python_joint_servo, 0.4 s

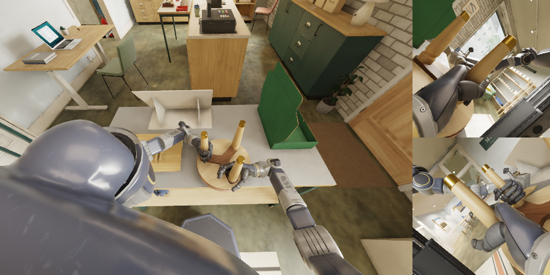R joints 2 34 -49 40 120 -105 -32, 309 64 147, -98 19 3, 19 96 20, 56, tips 15 11 124, 21 82 125, 4 82 125, -12 83 121, -27 85 109. L joints 58 42 -89 44 139 -115 -41, 340 191 148, -82 -57 5, -56 79 -24, 0, tips 43 -70 96, 21 -43 111, 6 -31 79, -8 -24 77, -23 -36 104. Torso joints 652. Base. Head 32 54. Camera 119 41 704, 49 31 -82, 53 -85 -1
right.servo_j([0.039, 0.589, -0.863, 0.698, 2.087, -1.824, -0.557])
right.gripper.move(0.056)
right.move_thumb(0.015, 0.011, 0.124)
right.move_index(0.021, 0.082, 0.125)
right.move_middle(0.004, 0.082, 0.125)
right.move_ring(-0.012, 0.083, 0.121)
right.move_little(-0.027, 0.085, 0.109)
left.servo_j([1.013, 0.741, -1.555, 0.763, 2.427, -2.001, -0.713])
left.gripper.move(0.000)
left.move_thumb(0.043, -0.070, 0.096)
left.move_index(0.021, -0.043, 0.111)
left.move_middle(0.006, -0.031, 0.079)
left.move_ring(-0.008, -0.024, 0.077)
left.move_little(-0.023, -0.036, 0.104)
torso.move(0.652)
base.move(0.000, 0.000, 0.000)
head.move(0.557, 0.941)

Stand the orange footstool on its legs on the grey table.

right.servo_j([0.040, 0.586, -0.863, 0.704, 2.086, -1.822, -0.555])
right.gripper.move(0.039)
right.move_thumb(0.031, 0.027, 0.124)
right.move_index(0.021, 0.072, 0.125)
right.move_middle(0.004, 0.072, 0.125)
right.move_ring(-0.013, 0.073, 0.122)
right.move_little(-0.029, 0.076, 0.110)
left.servo_j([1.019, 0.754, -1.569, 0.788, 2.405, -1.989, -0.694])
left.move_thumb(0.041, -0.082, 0.086)
left.move_index(0.020, -0.039, 0.109)
left.move_middle(0.006, -0.031, 0.074)
left.move_ring(-0.008, -0.023, 0.073)
left.move_little(-0.017, -0.032, 0.101)
head.move(0.556, 0.941)
